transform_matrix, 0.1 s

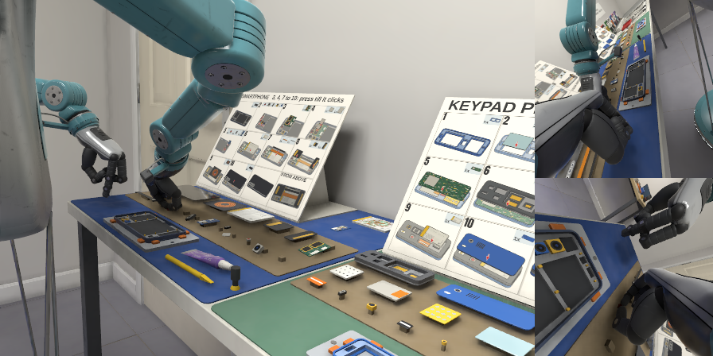R 425 154 0, 38 6 -92, -13 99 2, 0, tips 18 36 107, 19 54 108, 7 44 68. L 305 217 42, 0 0 -100, -59 81 0, 0, tips 21 -44 80, 17 -48 124, 6 -44 75. Base. Camera 24 -680 252, 61 77 -19, 78 -62 4
right matrix: -0.914 -0.129 0.384 0.425 -0.112 0.992 0.065 0.154 -0.389 0.016 -0.921 0.000; gripper: 0.000; thumb: 0.018 0.036 0.107; index: 0.019 0.054 0.108; middle: 0.007 0.044 0.068
left matrix: -0.807 -0.591 -0.001 0.305 -0.591 0.807 0.002 0.217 0.000 0.002 -1.000 0.042; gripper: 0.000; thumb: 0.021 -0.044 0.080; index: 0.017 -0.048 0.124; middle: 0.006 -0.044 0.075
base: 0.000 0.000 0.000

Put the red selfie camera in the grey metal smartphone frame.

right matrix: -0.915 -0.129 0.383 0.425 -0.114 0.992 0.063 0.154 -0.388 0.013 -0.922 0.012; thumb: 0.018 0.039 0.105; index: 0.020 0.051 0.107; middle: 0.006 0.043 0.069
left index: 0.017 -0.048 0.125; middle: 0.007 -0.044 0.075
